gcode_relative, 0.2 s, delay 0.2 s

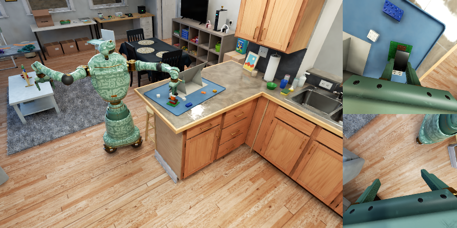R 207 -567 181, 0 0 -100, 0 100 0, 110. L 542 547 131, 0 1 -100, 61 -79 -1, 31. Base. Camera 2072 34 1098, -76 24 -60, 30 95 0

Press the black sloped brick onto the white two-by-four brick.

T2 G91 G1 X-0.7 Y-1.1 Z-2.3 A0.0 B0.0 C0.0 S0.2
